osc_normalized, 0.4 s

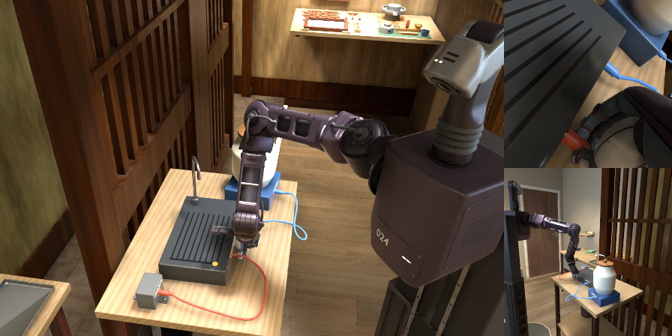R 207 -442 35, 15 10 -98, -57 -80 -17, 6, tips 13 31 103, 20 51 105, 5 48 104, -9 36 48, -19 35 43. Base. Camera 617 392 980, -38 -73 -57, -89 45 2

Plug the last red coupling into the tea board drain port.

[0.070, -0.032, 0.000, 0.001, -0.017, 0.009, 1.00, 0.000, 0.000, 0.000, -0.004, -0.006, 0.000, 0.000, 0.000, 0.000, 0.000, 0.000, 0.000, 0.000, 0.000, 0.000, -0.002, 0.001, -0.001]
